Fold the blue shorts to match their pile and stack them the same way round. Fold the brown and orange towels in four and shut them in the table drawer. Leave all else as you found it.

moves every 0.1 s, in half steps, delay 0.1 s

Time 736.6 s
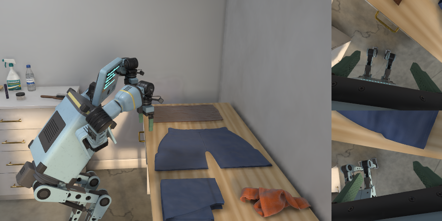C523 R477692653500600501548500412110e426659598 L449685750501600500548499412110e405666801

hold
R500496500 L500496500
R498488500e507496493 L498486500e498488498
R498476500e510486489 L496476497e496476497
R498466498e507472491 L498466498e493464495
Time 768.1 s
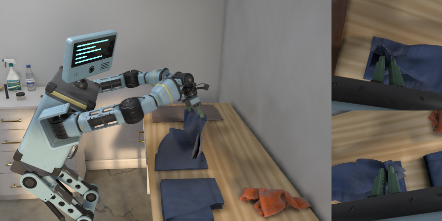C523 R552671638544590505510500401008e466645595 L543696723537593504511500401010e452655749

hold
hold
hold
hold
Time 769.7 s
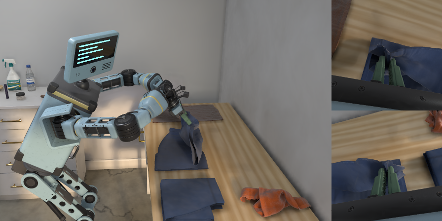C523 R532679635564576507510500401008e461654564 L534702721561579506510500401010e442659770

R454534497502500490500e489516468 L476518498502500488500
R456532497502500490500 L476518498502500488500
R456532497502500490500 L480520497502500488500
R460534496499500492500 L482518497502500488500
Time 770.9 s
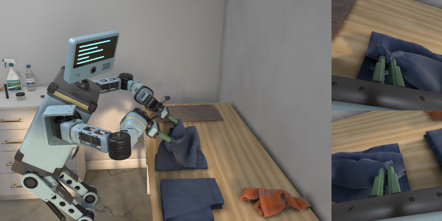C523 R507703632578562508511500401008e455668551 L522715720578562508511500401010e436669778

R474544498501500494500e496528497 L488526500501500494500
R476540498501500492500e496528497 L488522500501500494500
R478544499501500494500e496530497 L490522498499500494500
R484544498499500496500e498528500 L492520499499500494500
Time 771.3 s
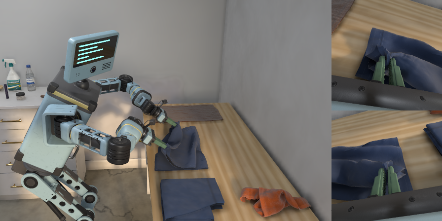C523 R502713632581558509510500401008e454674550 L519720720581558509510500401010e435673779

R488544498499500496500e498526502 L494522499501500496500
R488546498501500496500e497526504 L494522499
R486544498501500496500 L494520499501500496500
R486544498 L492522499
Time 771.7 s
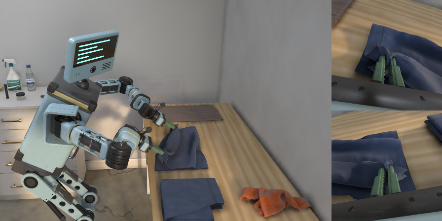C523 R499722631583555509510500401008e453680551 L518725720583555509510500401010e435676779

R490530500500500498500 L496514499
L498506500500500498500
R500502500
hold
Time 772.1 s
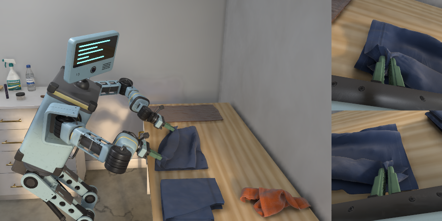C523 R497728631584554509510500401008e453683551 L517727719584554509510500401010e434678779

hold
R514476500500500498500 L508488501
R528452502501500496500 L514476502
R532442503501500494500e506466501 L514470500
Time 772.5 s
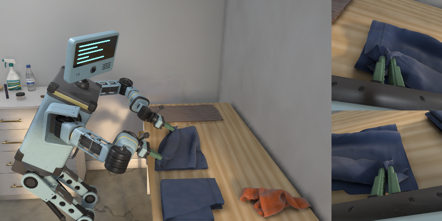C523 R499724631584553509510500401008e453681551 L518726720584554509510500401010e435677779

R532444503501500494500 L514470500
R532442505501500494500 L516470502
R532442503501500496500 L516472502
R532442503501500496500e505468505 L514470502
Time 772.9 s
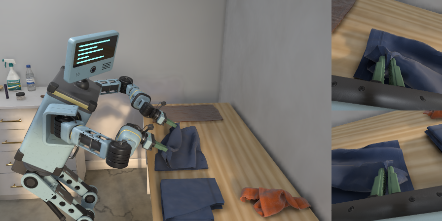C523 R506712632586550509510500401008e454674551 L521720720584554509510500401010e435673779

R530442503501500494500e504468501 L514470502
R530442503501500494500e503472505 L514470502
R532444503501500494500e503476505 L516470502
R538450504501500492500e505480509 L520472501500500498500
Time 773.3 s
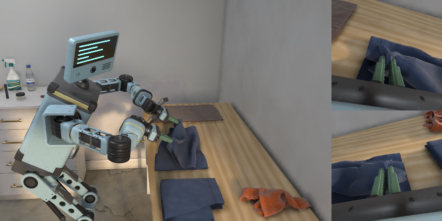C523 R513699633588546509510500401008e455668551 L525713720584554509510500401010e436670778

R544456505499500492500 L524476502501500496500
R548456505499500492500 L528474502501500494500
R548460503501500492500 L528478502501500494500
R546458503501500492500 L528476502501500494500
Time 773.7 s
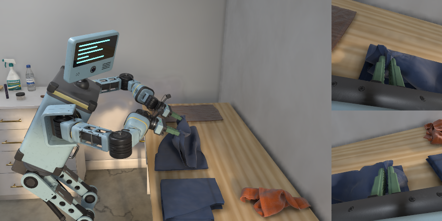C523 R523690634591541509510500401008e456665554 L530708721585551509510500401010e437668777

R546458503501500492500e506482511 L526476502501500494500
R546458505501500492500 L526474504501500494500
R546458505501500492500 L528474504501500494500
R546458505501500492500 L528474502
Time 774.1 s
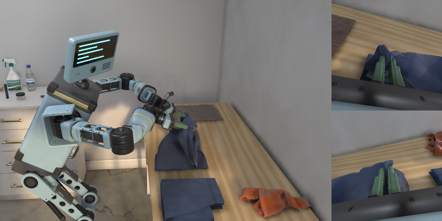C523 R533681635593536510510500401008e458662557 L536702722587548509510500401010e439667775

R548460503500500490500 L528478502499500496500
R550468504500500490500e511490522 L532482503499500494500
R556474507502500490500e511492522 L536488504501500492500
R558478505502500490500e512498524 L538490504501500492500e513496482
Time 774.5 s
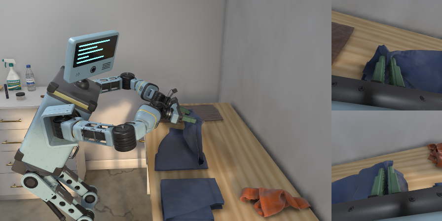C523 R544673636595530510510500401008e460660561 L543698722589544509510500401010e441666772

R558480505502500490500e514502528 L538490504501500492500
R558480505502500490500e512504526 L538488504501500494500
R556480505500500488500e512500528 L538490504501500494500
R556480505500500488500 L538490504501500492500
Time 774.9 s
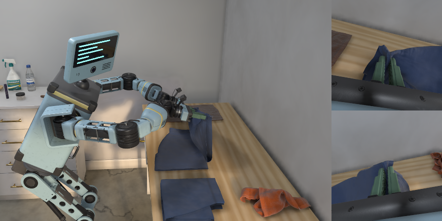C523 R557669637597523510510500401008e463660567 L551696723591540509510500401010e444666768

R554478506502500490500 L536488504499500492500
R534490503 L522496501
R510496502500500498500
hold
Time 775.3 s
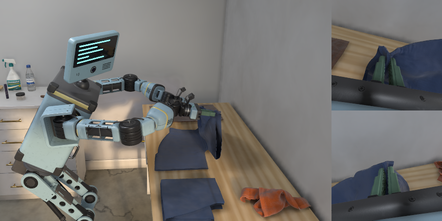C523 R566666638598517510510500401008e465661572 L557694724593536509510500401010e445666765

hold
hold
hold
hold
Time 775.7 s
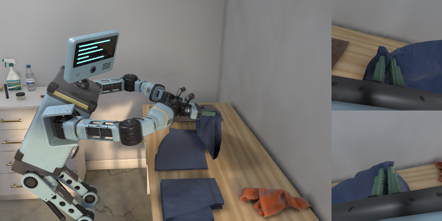C523 R566666638598517510510500401008e465661572 L557694724593536509510500401010e445666765

hold
hold
hold
hold
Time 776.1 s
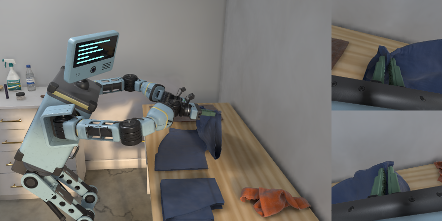C523 R566666638598517510510500401008e465661572 L557694724593536509510500401010e445666765

hold
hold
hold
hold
